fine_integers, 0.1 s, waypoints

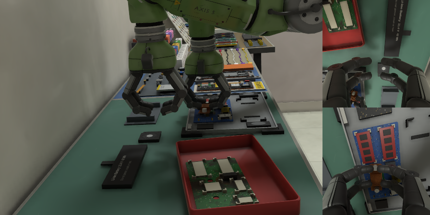R 430 68 20, -1 -6 -100, -99 17 0, 6, tips 19 -12 130, 18 9 130, -18 16 129, -18 -17 130. L 529 269 76, 0 0 -100, 100 -1 0, 18, tips 18 17 131, 18 -17 130, -18 -17 130, -18 17 130. Base. Camera 419 1044 324, 12 -95 -29, -99 -10 -8
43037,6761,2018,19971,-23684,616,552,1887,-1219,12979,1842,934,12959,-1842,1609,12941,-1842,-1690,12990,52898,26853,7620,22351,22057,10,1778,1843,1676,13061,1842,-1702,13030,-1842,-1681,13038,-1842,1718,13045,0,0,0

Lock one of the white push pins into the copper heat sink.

42979,6678,1778,20117,-23578,594,0,1872,-78,12251,1842,-858,11775,-1842,-173,11900,-1842,169,11932,52945,26847,7599,22245,21979,-138,1820,1843,1760,13081,1842,-1733,13006,-1842,-1690,13031,-1842,1689,13039,-45,39,1
